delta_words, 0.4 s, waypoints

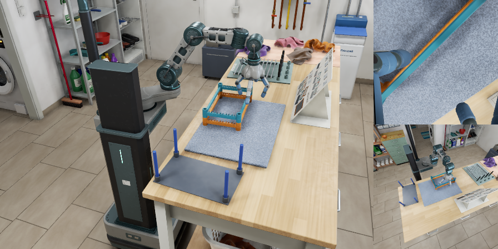R 296 784 1472, 1 100 0, 94 -1 -34, 92, tips 0 -56 158, 124 0 138, 0 55 158, -124 0 138. Base. Camera 1812, -2 55 84, 100 4 0

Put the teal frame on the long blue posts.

R left 120 down 1 away 44 tipaway 0 open 1t500500500i500500500m500500500r501500501 B500500500
